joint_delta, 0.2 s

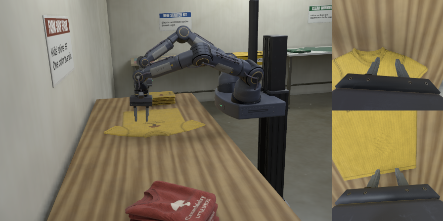R joints -2 54 2 68 -25 59 -69, 613 -186 112, 5 1 -100, 99 -9 5, 43. L joints 15 62 28 56 -49 69 -79, 647 235 97, 5 0 -100, 99 -13 5, 44. Torso joints 562. Base. Camera 687 1838 588, -10 -96 -27, -99 12 -5

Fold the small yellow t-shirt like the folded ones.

R533561505416498523442500 L480549486441503512518500 B500500500
